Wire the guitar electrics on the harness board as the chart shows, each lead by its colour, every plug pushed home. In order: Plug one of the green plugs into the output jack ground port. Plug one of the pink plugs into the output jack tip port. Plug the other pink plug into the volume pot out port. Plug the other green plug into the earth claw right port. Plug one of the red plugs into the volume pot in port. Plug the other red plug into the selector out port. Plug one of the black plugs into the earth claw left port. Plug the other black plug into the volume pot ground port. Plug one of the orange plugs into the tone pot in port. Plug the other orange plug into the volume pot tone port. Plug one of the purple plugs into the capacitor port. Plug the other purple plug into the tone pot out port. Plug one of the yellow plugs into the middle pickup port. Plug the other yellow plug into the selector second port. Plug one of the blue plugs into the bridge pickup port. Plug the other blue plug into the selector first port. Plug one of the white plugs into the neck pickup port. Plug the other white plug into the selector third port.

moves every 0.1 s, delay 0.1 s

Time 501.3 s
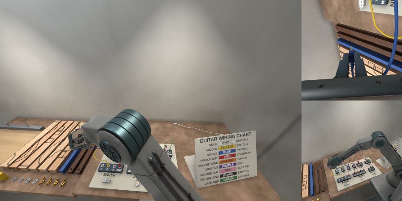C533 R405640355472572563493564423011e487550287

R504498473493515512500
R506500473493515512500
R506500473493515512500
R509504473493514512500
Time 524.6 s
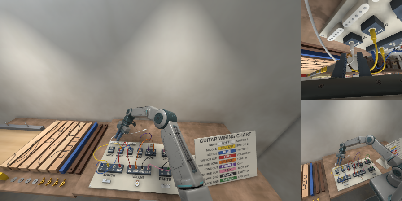C533 R435668375451573453567497426021e519590344

R517477516507501482500
R519479517508502482500
R520481519508502482500
R522486520508502482500
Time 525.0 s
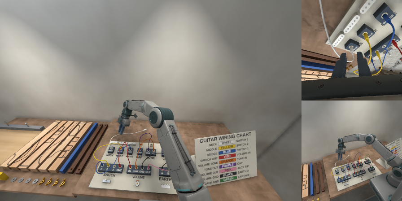C533 R442658381470587462563488423021e513583339

R522490522508502482500
R524494522509502482500
R524497523510503482500
R524500523510503483500
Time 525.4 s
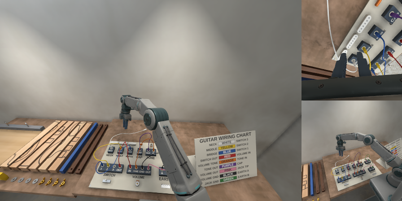C533 R451654390492596473557482420021e507582336

R524503522510503483500
R525506523510502483500
R524507522511502483500
R523510522512502484500
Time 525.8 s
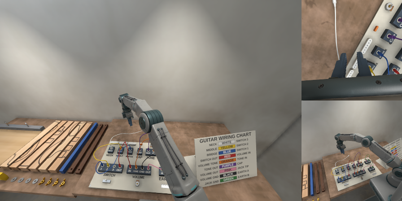C533 R460655399514598486549481415021e501586335

R522513520512503484500
R521518519512503484500
R519521518512502484500
R516524516513502485500
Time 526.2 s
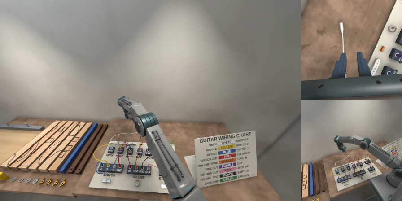C533 R469660408535594501541485410021e496590335

R514526513513502485500
R512528511513502485500
R510530509513501486500
R509530508511501489500
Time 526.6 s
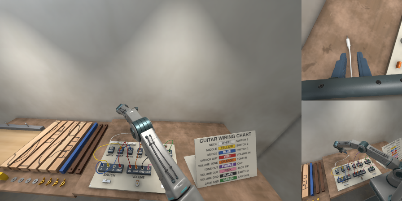C533 R475670413554583515536493407021e490598334

R507528507507500493500
R505518505504500496500
R502508502
hold
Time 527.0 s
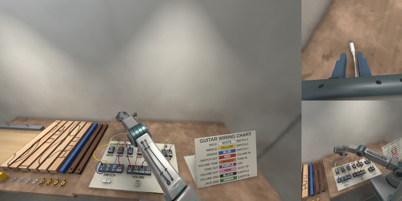C533 R478681416563574524535500406021e486607333

hold
hold
R508505502500497500500
R516511505500494500500
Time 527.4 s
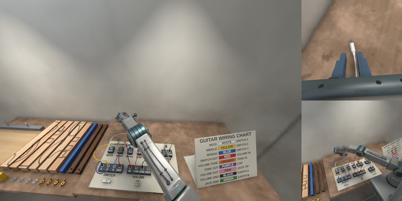C533 R478681416564573524535500406021e486607333

R522516506499492500500
R520517506500491500500
R514519504500494500500
R508517503
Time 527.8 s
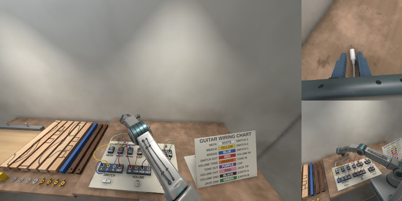C533 R485687418561573530544500410021e488603334

R504513501
R502506500
R500502499
hold
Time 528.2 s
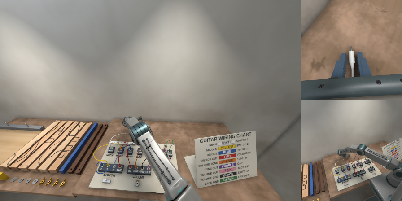C533 R487692419560573531546500411021e488605334

R500501500500500500479
hold
hold
R500500500
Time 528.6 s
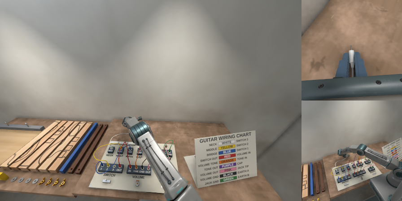C533 R487692419560573531546500411011e488605335

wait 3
Re510499506
Re517499511
R501501500e521499512
Re521501512
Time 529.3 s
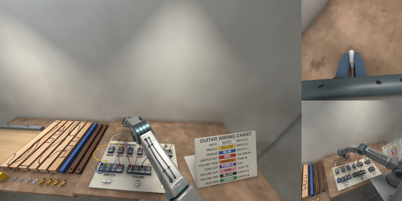C533 R487692419561573532546500411011e491605336

Re519503511
Re519505511
Re520507511
Re521508511
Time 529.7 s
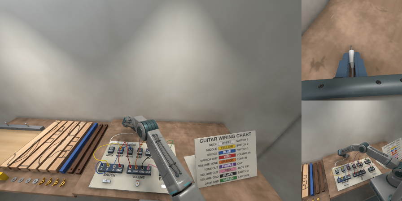C533 R487692419561573532546500411011e499605341

R500501500e520511511
R500495499500500501500e518504509
R497481498502502503500e513487502
R491466496506504505500e508473497
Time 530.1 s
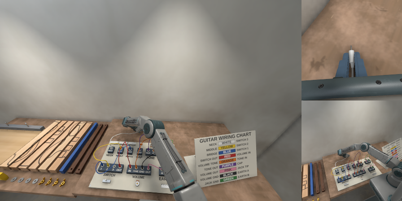C533 R487692419560573532546500411011e507608345

R480459490510507508500
R470463484512508511500
R463468480513509512500
R459474477512509512500
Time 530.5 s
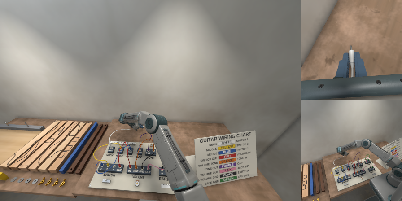C533 R480677415555575536538516409011e508596342

R457477477512510513500
R457478477512510513500
R457477477512509513500
R457478476511509513500e488486487
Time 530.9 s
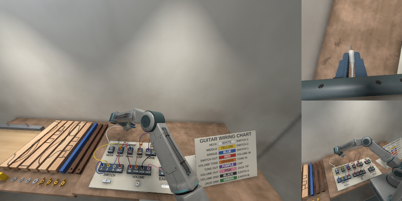C533 R463667406547577543521537410011e503587337

R458478476510510514500
R459479475510510515500
R460480471510509515500
R462482466509509514500
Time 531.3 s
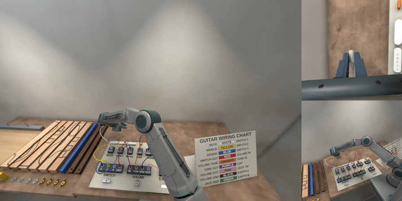C533 R446659396538579549501552415011e498581331

R466484463508510515500
R470487460508510515500
R474489456508510515500e496481483
R476491453508510516500e497482483
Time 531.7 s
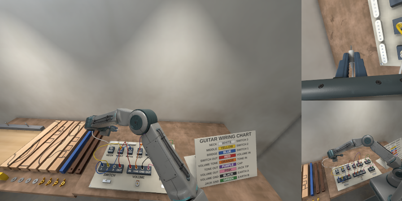C533 R432652382528579554478560423011e494574323

R479492453507510516500
R481493452506510516500
R484494450506510516500
R490497449505510517500
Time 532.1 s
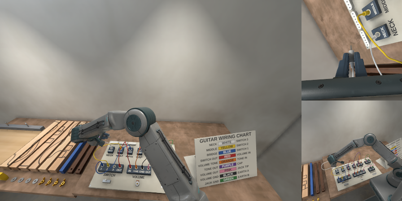C533 R424649363518579559455560434011e492566316

R499499448505509517500
R508501449504510517500e508478480
R517504450504510517500e511478480
R524507453503510517500e512478480
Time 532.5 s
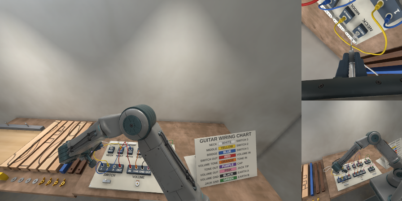C533 R422648342507577563434552445011e493557307

R528509454503509517500e512478478
R530512456503509517500
R530519461502510517500
R529525469502510517500
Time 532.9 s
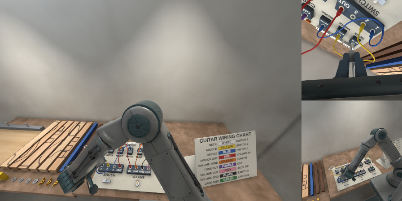C533 R433652324497574567418536456011e497549298

R525531479501508516500
R520535489501507514500
R514535498500506513500e483519516
R509532505500506512500e486523524
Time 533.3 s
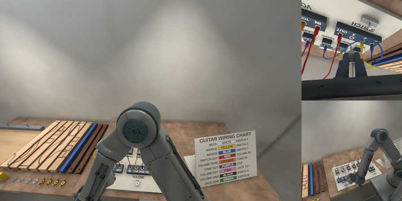C533 R443664315488571569407517467011e494550296

R505526511500505511500e490522524
R502520516500504509500
R497512519500503506500
R494506522500502504500
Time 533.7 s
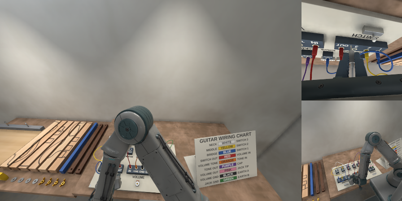C533 R445675318483569570404503473011e490558304

R492503523
R492502522
R492501522
R493500519
